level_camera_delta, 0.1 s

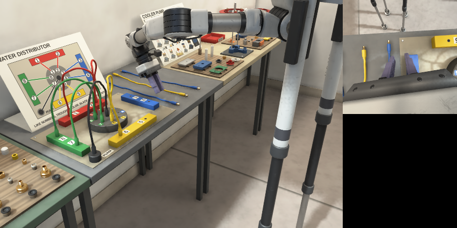R -60 566 1279, 42 85 -31, -44 -11 -89, 27. Base. Camera 641, -1 47 88, 100 2 0

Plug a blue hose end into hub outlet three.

R512508516498507483500 B500500500
